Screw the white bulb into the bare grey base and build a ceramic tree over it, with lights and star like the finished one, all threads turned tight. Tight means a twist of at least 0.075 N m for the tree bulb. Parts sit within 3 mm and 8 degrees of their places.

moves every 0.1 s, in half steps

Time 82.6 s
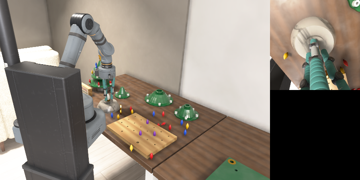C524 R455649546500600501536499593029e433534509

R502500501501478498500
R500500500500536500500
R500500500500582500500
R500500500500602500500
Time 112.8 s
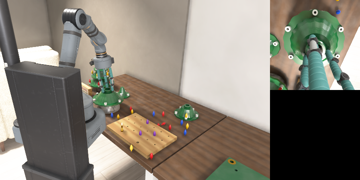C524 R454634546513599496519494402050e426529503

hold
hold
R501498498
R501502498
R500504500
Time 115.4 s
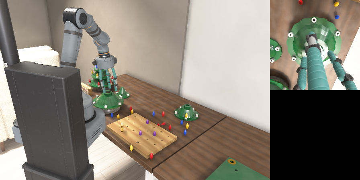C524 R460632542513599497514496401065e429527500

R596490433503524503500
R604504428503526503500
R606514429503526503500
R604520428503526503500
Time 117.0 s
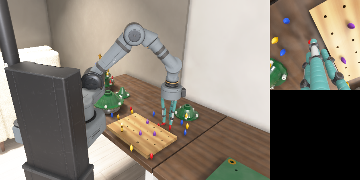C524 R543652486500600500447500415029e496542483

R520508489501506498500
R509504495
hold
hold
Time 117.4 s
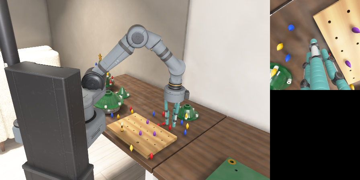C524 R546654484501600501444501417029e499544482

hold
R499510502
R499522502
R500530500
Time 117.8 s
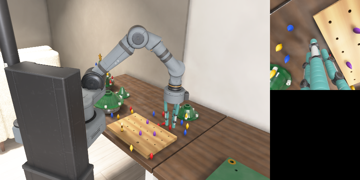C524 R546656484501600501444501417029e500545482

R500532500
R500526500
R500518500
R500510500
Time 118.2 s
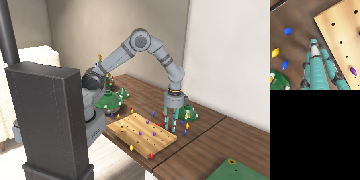C524 R546662484501600501444501417029e502548482

hold
hold
R502498501500500500485
hold
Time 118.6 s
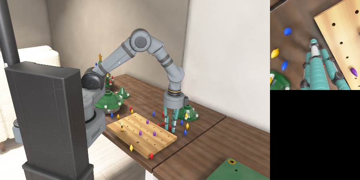C524 R546662484501600501444501417027e502548483

R500500500
hold
hold
hold
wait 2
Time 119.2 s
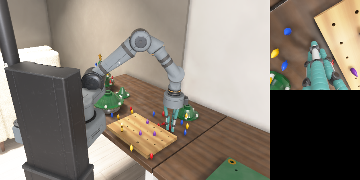C524 R546662484501600501444501417017e502548483

R500490500
R499474502
R492454503
R479438508
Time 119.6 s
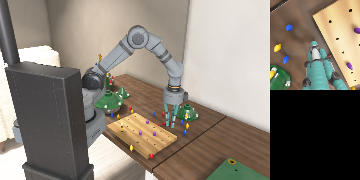C524 R545655485501600501444501417017e499545483

R449434521
R422438533
R401450541
R392464546
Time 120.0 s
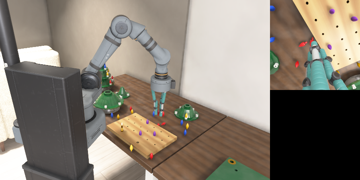C524 R527642492502600501444502417017e481534486

R387474546
R385480547
R384486549
R384492549
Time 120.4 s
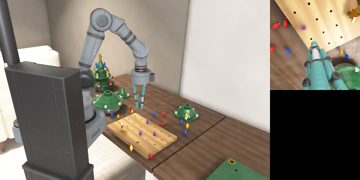C524 R502638503502600501444502417017e459528489

R384498549
R384500549
R384504549
R387508548
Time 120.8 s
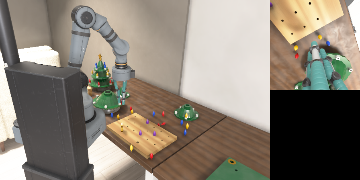C524 R476638513501600500444501417017e440525490

R398512542
R411516537
R430518530
R446520522
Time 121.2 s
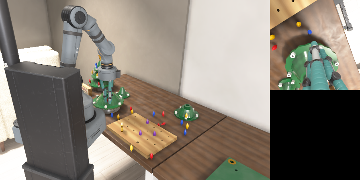C524 R458642521501600500444501417017e430525490

R468518512e489510510
R486516507e494510508
R495508502
hold
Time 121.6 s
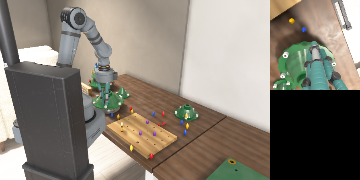C524 R455645522500600501444501417017e429527492

hold
hold
R500502500
R502504501
R500508500
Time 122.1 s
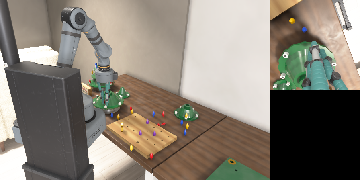C524 R455645522500600501444501417017e429527492

R500510500
R500510500
R500510500
R498510499
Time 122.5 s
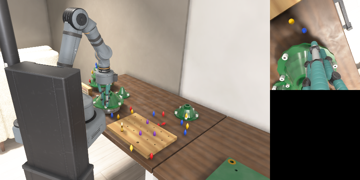C524 R455648522500600501444501417017e430528494

R500510500
R500510500
hold
R500502500
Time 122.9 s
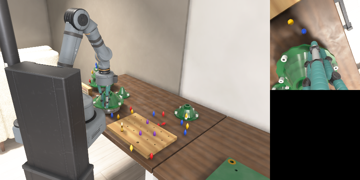C524 R455649522500600501444501417017e431528495

hold
hold
R500500500500500500512
hold
hold
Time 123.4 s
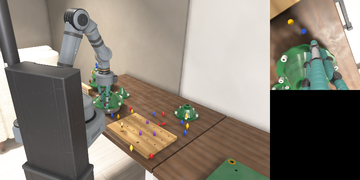C524 R455649522500600501444501417026e431528495

hold
hold
hold
R500486500
R502472496
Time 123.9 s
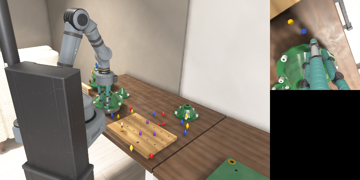C524 R455649522500600501444501417030e430528494

R512458483500498500500
R524450467499496502500
R544456436499494502500
R561472409498492499500
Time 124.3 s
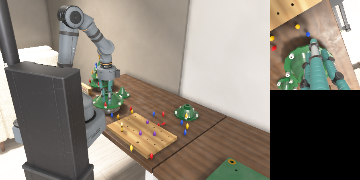C524 R460638514500600501447501415029e427525486

R572490394498492499500e512500477
R574502389497492501500e530506483
R575510387497492501500
R577516377496490498500
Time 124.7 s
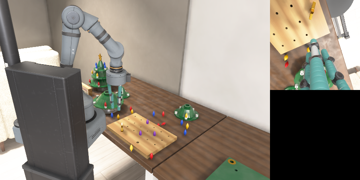C524 R476638492500600502452502412029e433525481

R580520380496490498500
R579522388496490500500
R574526389496492500500
R573528386496492498500
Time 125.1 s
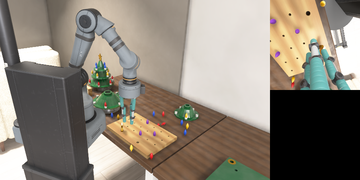C524 R493642467500600501458501409030e451528476

R575528387497490497500e594522452
R573530390497490497500
R570530398498492499500
R561528409498494499500
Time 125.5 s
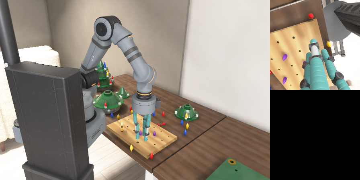C524 R509649443500600501465501406029e471534464

R549524425497494497500
R539522443
R526516461498498499500
R515510476498498499500
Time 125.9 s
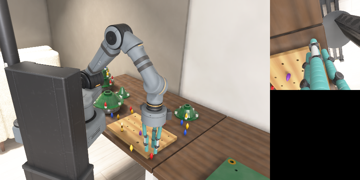C524 R517653430500600500467500405030e481540455

R507504490
hold
R500500500
hold
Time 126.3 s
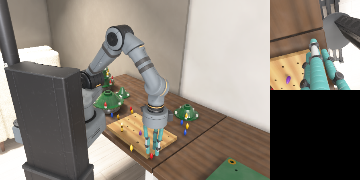C524 R518654429501600500468500405030e482541455

R500502500
R500510500
R500522500
R501530498
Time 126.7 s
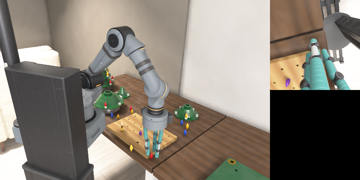C524 R518657429501600500468500405030e483542454

R501532498
R500526500
R499518502
hold
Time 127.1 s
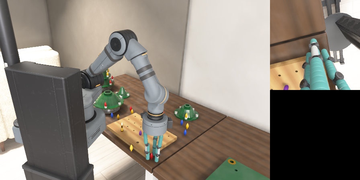C524 R518662429501600500468500405029e485545452

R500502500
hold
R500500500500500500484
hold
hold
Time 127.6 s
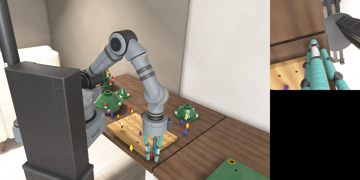C524 R518662429501600499468500405023e485545452

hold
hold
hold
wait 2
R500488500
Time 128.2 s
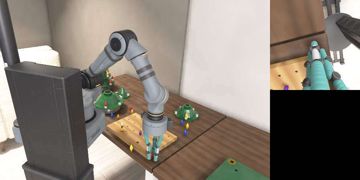C524 R518662429501600499468500405017e485545452

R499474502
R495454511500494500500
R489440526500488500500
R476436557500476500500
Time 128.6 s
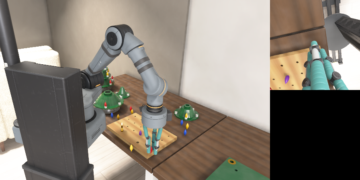C524 R517653431502600499472500404018e480539457

R464438585501464503500
R455446600501458503500
R453456610501454503500
R450464616501450503500
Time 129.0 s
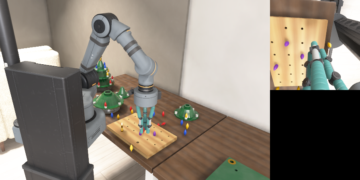C524 R508641452502600499502499400017e464530471

R449468618502450501500
R449472618502450501500
R449476619501450503500
R449480619501450503500
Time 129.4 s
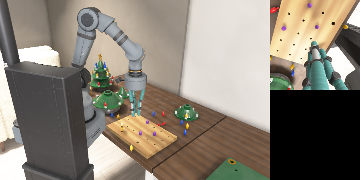C524 R498635475502600499535499406017e448526481

R449482619502448501500
R448484621504448502500
R448486621504448502500
R450490622502448501500
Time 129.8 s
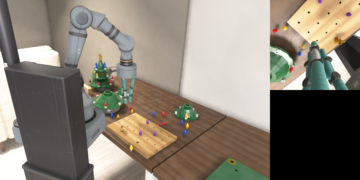C524 R485630504501600500571499430017e438525486

R450494622502450501500
R447496623504450502500
R447498623504448502500
R449502624502448501500e494520552
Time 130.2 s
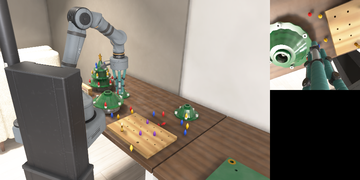C524 R474629530501600500592499462017e435527495

R449508624502448501500e496528562
R450516622504448502500
R451522618504450502500
R457530606504456500500
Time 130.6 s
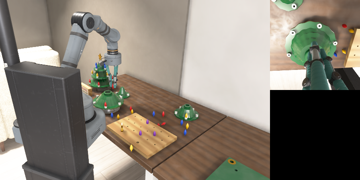C524 R464631553501600499600499495017e435534510

R463538587504464500500
R476546559504476502500
R488550536502486501500
R495542515
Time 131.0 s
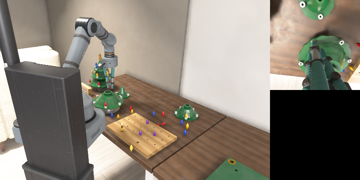C524 R456641570500600500598500519017e435541521

R498526505503498499500
R500512500
hold
hold
